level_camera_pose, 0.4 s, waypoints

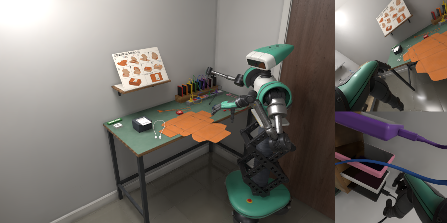R 455 726 2481, 73 38 56, -63 5 78, 23, tips 17 20 106, 17 74 108, 6 44 74, -10 40 66, -21 39 60. L 304 634 1275, -23 96 15, 82 27 -51, 96, tips 15 12 123, 21 -106 124, 4 -106 125, -13 -107 122, -28 -104 102. Base. Camera 1763, -2 42 91, 100 4 0
R614681870573538556437505578023t500500500i500500500m500500500r500500500l500500500 L576659569477596515582527449096t500500500i500500500m500500500r500500500l500500500 B500500500

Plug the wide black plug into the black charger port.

R612674848572544554440501580046t499484517i498514516r500500499
